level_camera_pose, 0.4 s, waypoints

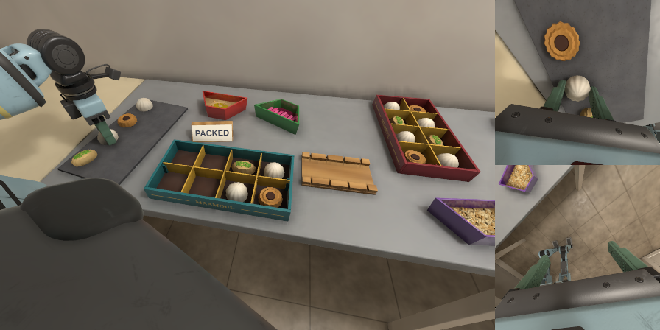R 436 131 -62, 0 100 1, 81 0 -58, 110. L -371 380 456, -1 100 2, 67 2 -74, 45. Base. Camera 406, 0 74 67, 100 0 0
R609533235500600501581500442110 L407595364499600502567502426045 B500500500

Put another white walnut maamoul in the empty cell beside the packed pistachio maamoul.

L407589364499600501568502426043
